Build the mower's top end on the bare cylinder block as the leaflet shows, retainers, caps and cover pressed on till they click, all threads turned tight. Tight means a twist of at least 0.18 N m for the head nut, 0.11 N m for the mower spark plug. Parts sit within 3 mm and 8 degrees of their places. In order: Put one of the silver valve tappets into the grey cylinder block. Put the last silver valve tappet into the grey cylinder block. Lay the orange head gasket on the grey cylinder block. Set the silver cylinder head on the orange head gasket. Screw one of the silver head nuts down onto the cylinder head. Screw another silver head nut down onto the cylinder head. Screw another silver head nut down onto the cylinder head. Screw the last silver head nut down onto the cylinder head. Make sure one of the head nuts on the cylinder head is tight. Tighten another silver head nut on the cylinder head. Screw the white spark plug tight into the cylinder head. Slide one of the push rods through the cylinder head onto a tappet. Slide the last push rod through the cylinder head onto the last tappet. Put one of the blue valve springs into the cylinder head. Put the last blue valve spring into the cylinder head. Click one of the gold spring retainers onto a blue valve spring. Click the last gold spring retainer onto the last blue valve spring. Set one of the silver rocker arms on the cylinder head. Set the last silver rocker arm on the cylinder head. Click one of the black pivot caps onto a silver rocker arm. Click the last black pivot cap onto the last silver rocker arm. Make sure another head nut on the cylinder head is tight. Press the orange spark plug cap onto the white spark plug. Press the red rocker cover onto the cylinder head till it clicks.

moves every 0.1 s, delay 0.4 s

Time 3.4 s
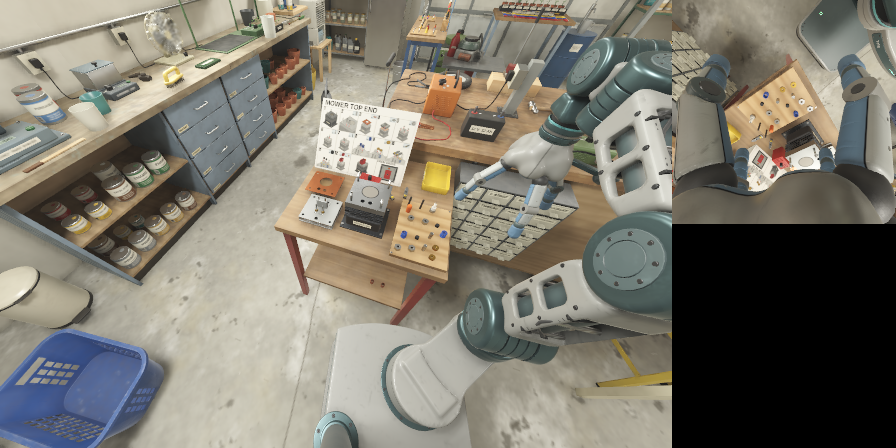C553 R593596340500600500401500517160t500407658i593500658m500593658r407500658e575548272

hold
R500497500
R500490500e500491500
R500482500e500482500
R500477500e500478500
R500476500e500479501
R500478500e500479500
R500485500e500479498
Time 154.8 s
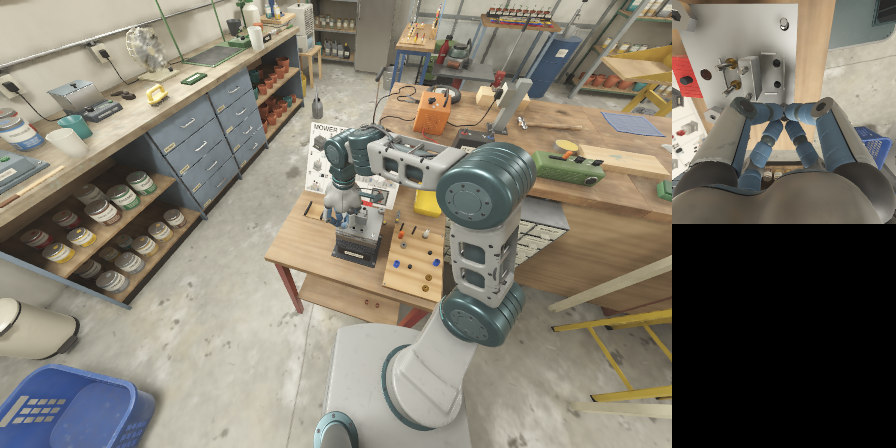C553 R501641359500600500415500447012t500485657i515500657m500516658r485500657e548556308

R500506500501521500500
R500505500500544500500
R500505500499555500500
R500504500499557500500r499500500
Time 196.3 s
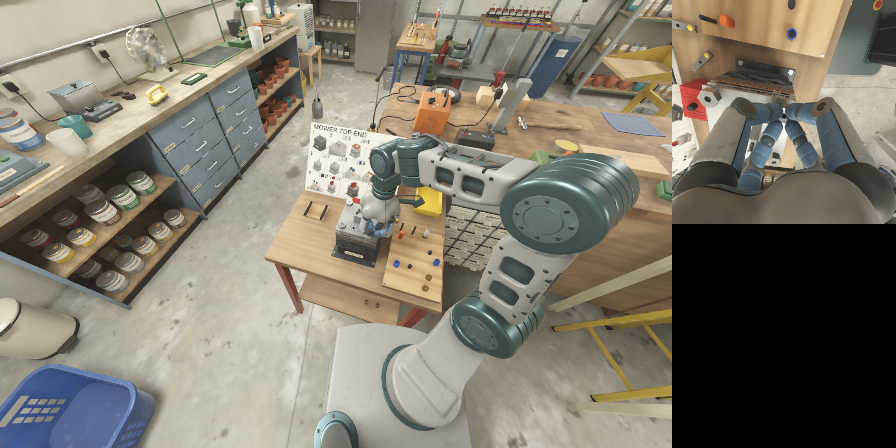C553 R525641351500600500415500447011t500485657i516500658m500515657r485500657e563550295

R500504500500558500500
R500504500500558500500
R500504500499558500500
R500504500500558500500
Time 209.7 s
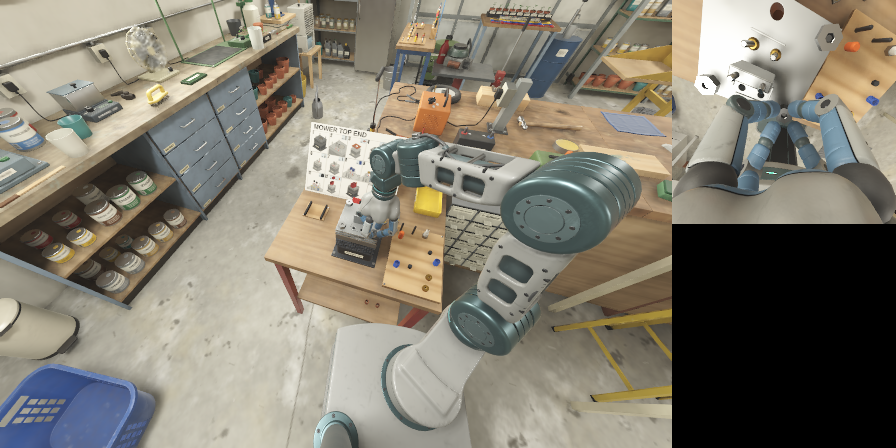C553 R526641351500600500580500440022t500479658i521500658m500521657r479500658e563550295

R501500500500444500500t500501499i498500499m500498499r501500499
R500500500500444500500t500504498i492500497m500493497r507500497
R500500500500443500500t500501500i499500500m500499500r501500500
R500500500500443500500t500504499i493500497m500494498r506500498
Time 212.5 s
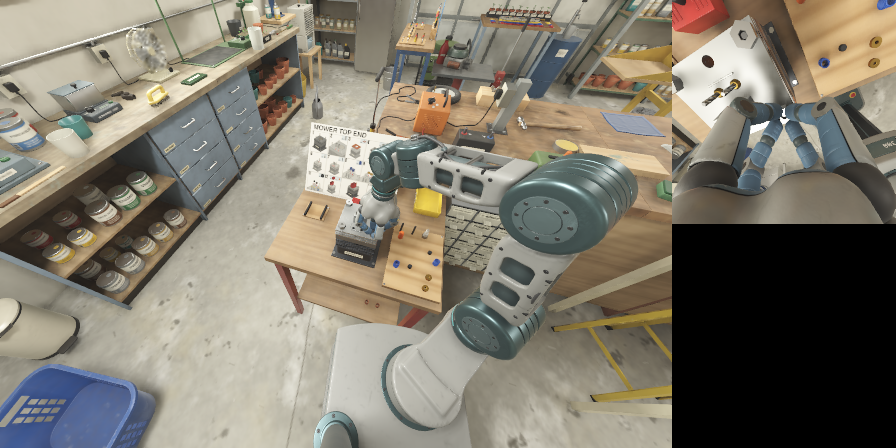C553 R525642351500600501496501400012t500484658i515500657m500516657r484500658e563551295

R499504500500558500500i502500502e500504501
R499504500500558500500
R500504500500558501500t500501500m500500501
R500504501500558501500
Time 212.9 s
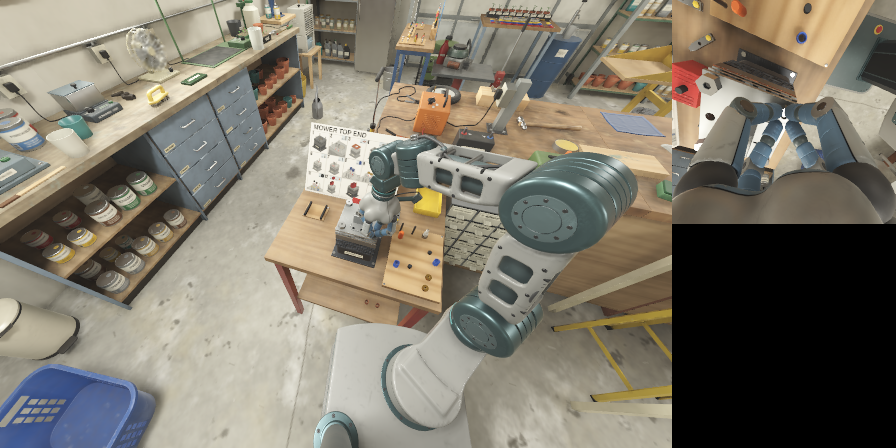C553 R525642351500600500426500432012t500484658i514500656m500516657r484500658e563550295

R500504500500558500500
R500504500499558500500i502500501
R500504500499558500500t500501499
R500504500500559500500
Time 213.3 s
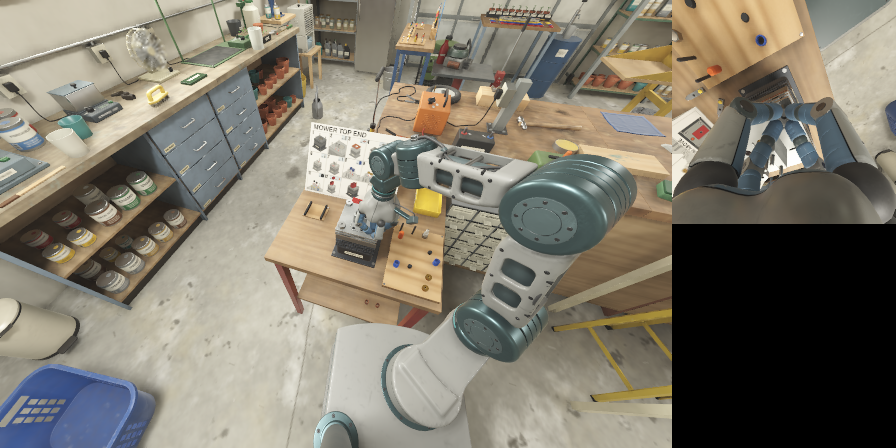C553 R526642351500600500400500510012t500484658i515500657m500515657r484500658e563551295

R500504500500559500500
R500504500500558500500
R500504500500558500500
R500504500500558500500
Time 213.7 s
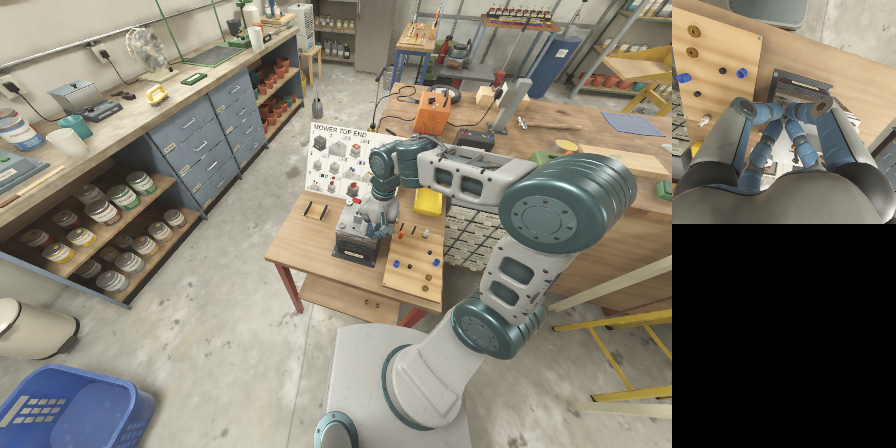C553 R525642351500600500441500581012t500484657i516500658m500515658r484500658e563551295

R501504500499558501500i499500500
R500504500499558501500t500499501i499500499r501500500
R500504500500558500500i498500499e500503501
R500504500500558500500t500498501m500500499
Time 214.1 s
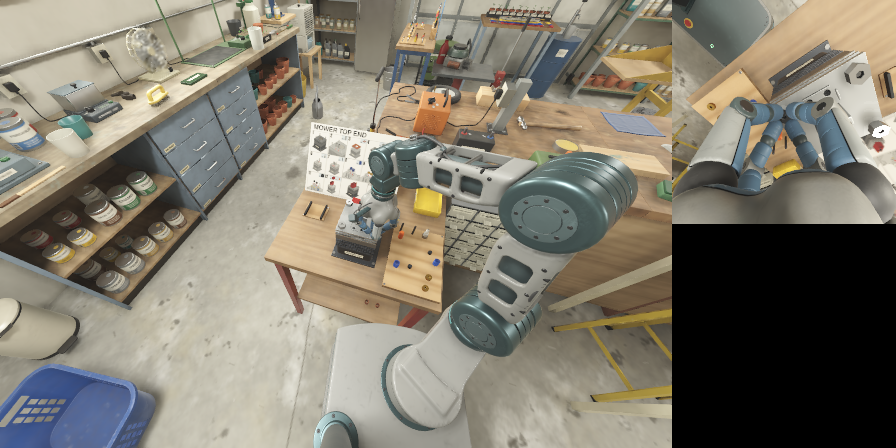C553 R525642351500600501521499598010t500486656i517500658m500515658r484500658e563550295

R500504499500555500500i498500499
R499504500500535500500t500499501r499500500
R499504500500514500500
hold
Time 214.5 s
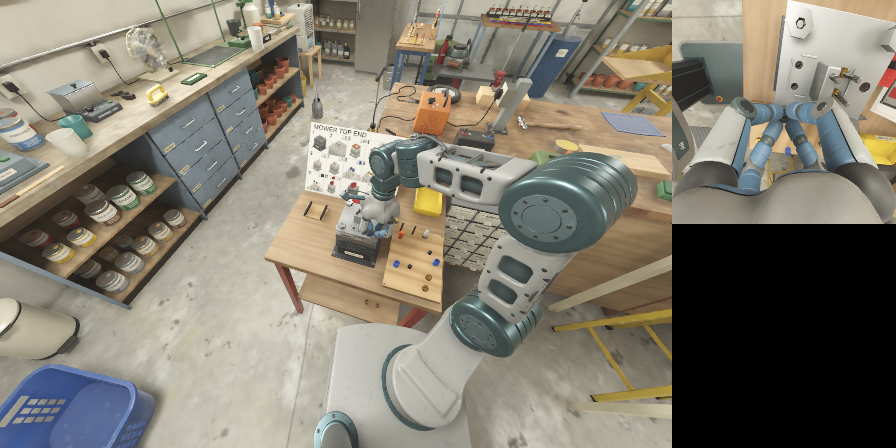C553 R525642351500600500587500550011t500485657i516500658m500516658r485500657e563550295

Rr498500501
R500503500t500493501i506500500m500505500r491500502
R500500500t500491501i507500500m500506500r490500502
R500497500t500492500i507500500m500507500r490500501
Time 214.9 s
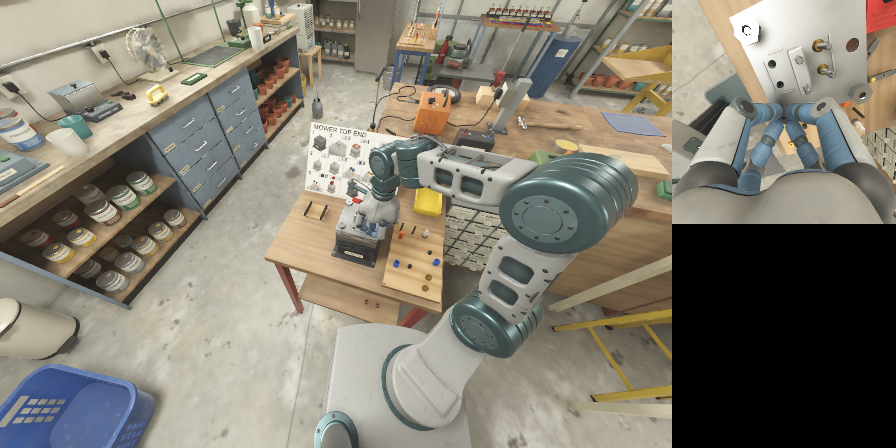C553 R525642351500600500599500510013t500485658i515500657m500516657r486500656e563550295

Rt500494499i507500500m500508500r494500500
Rt500498499i504500500m500504500r497500499
Rr499500499
R500502501
R500506500
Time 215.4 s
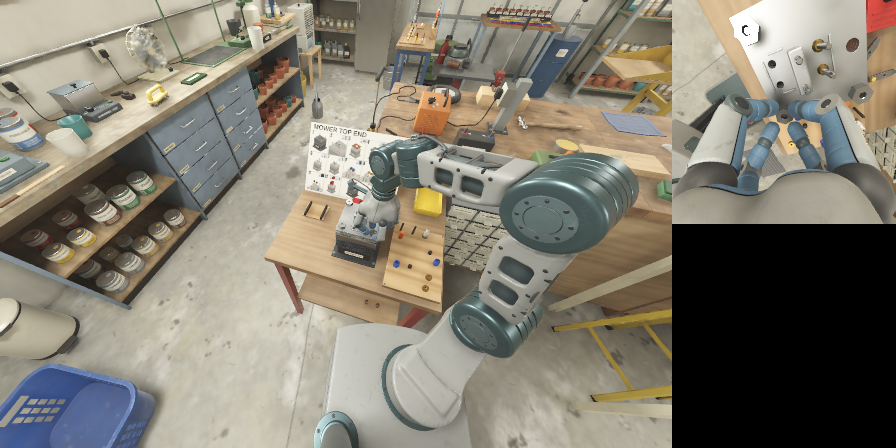C553 R525641351500600500599500510025t500477658i521500657m500521657r477500658e563550295

R500510500
R500508500
hold
hold
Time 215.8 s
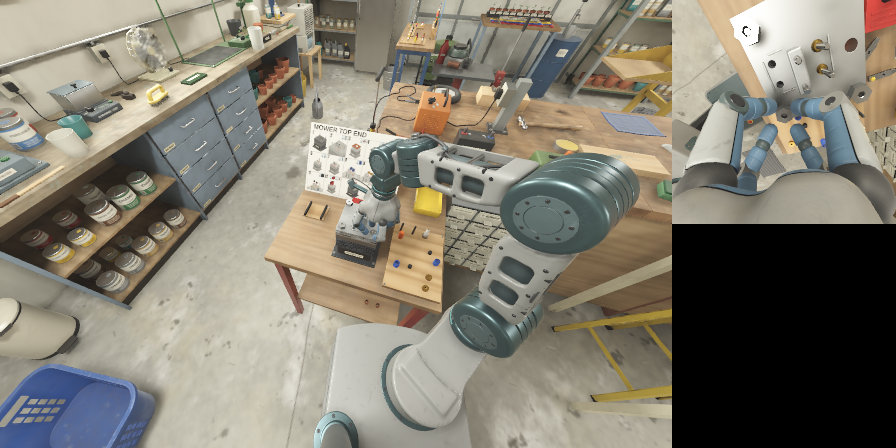C553 R525641351500600500600500510032t500475657i525500657m500525657r474500657e563550295

Rt500505500i496500500m500496500r504500500
hold
Rt500505500i496500500m500496500r504500500
Rt500505500i495500500m500496500r504500500
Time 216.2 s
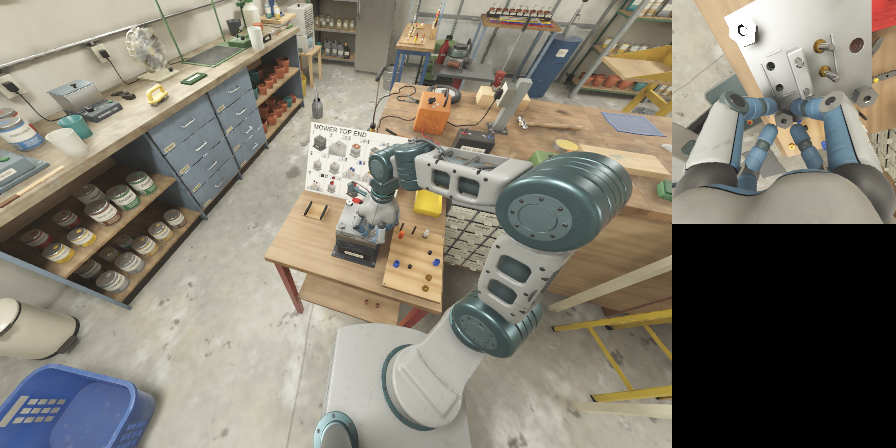C553 R525644351500600500600500510032t500475657i525500657m500525657r475500657e562551296

Rt500501500m500495500r504500500
Ri495500500m500501500r504500500
Rt500509496i490500495m500489495r510500496
Rt500523487i470500480m500468480r530500481
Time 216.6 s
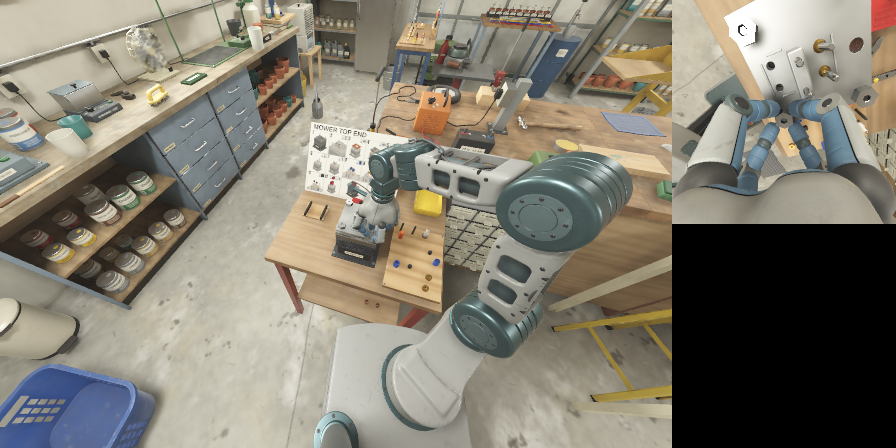C553 R525644351500600500600500510024t500479658i521500657m500522657r478500657e562551296

Rt500534476i455500461m500453462r545500462
Rt500536473i452500455m500450455r548500455
R501499499500501500500
R501499500500508500500r547500456
R501499500500515500500
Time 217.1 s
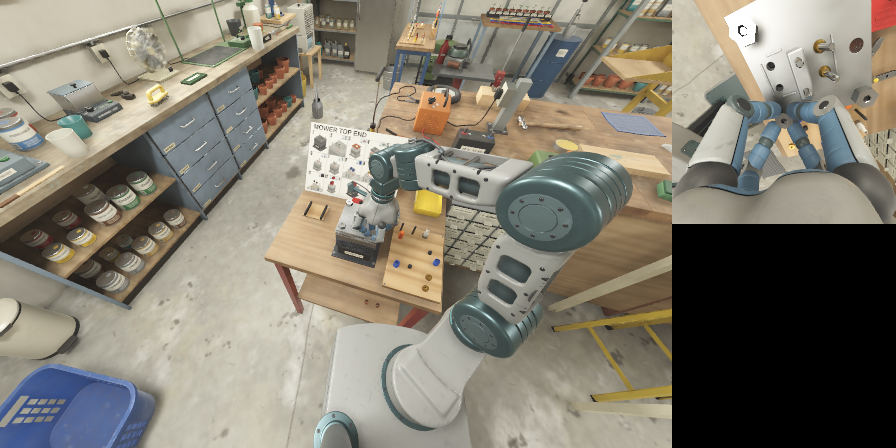C553 R525644351500600500600500510018t500482657i517500657m500519657r482500657e562551296

R500499500500518500500
R500499500500519500500
R500499499500519500500
R500499499500519500500
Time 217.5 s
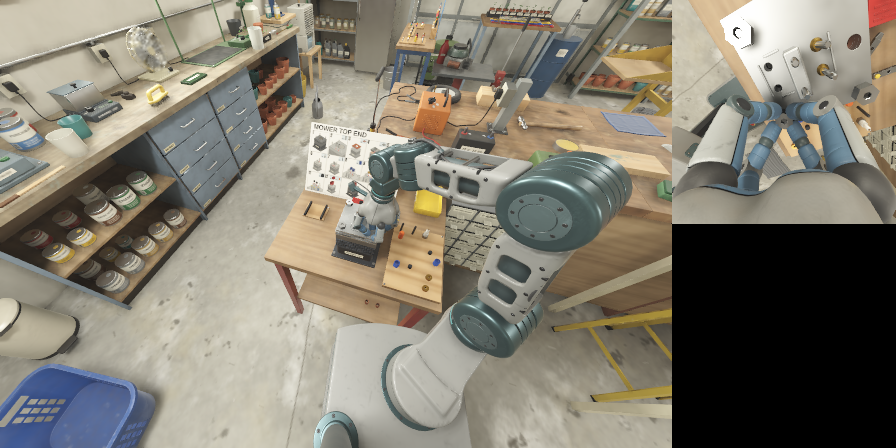C553 R525644351500600500600500502017t500483656i517500657m500519657r482500656e562551296

R500499499500519500500
R500499499500519500500
R500499499500519500500
R500499499500520501500
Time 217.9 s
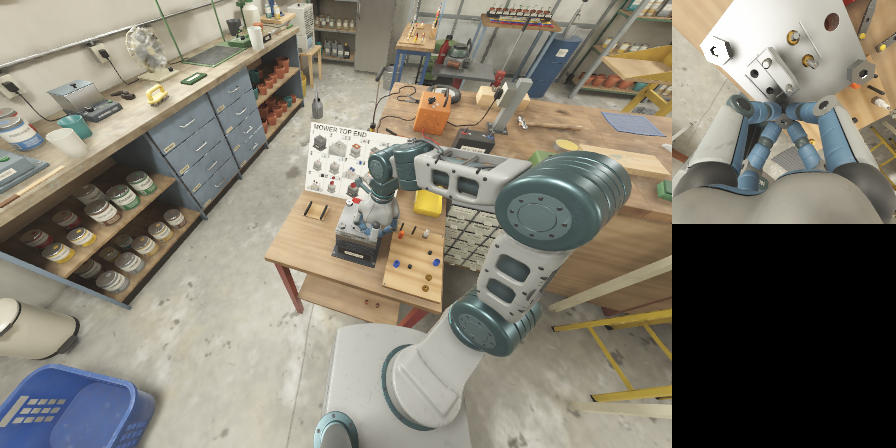C553 R525644351500600500597500475017t500483656i517500656m500519657r482500656e562550296

R500499499500520501500
R500499499500518500500
R500499499500512500500
hold
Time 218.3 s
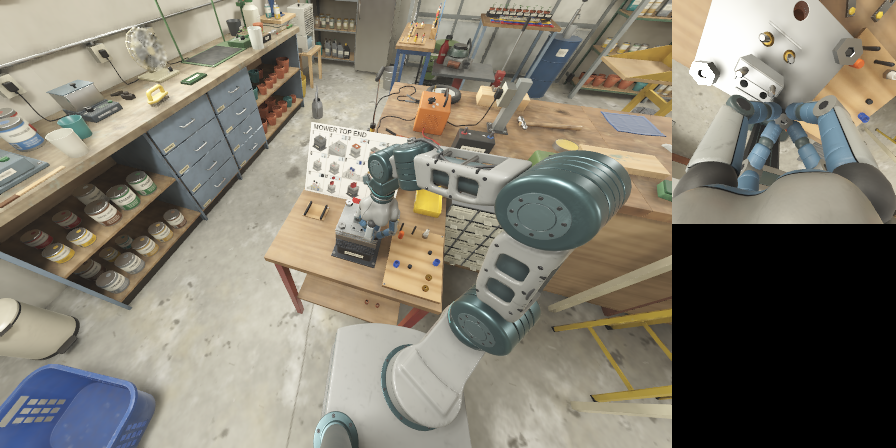C553 R525644351500600500586500450017t500482656i516500656m500519657r482500656e562550296

hold
Rt500527482i462500470m500460469r539500469
Rt500510495i485500492m500484492r515500492
Rt500499500i501500500m500501500r499500500
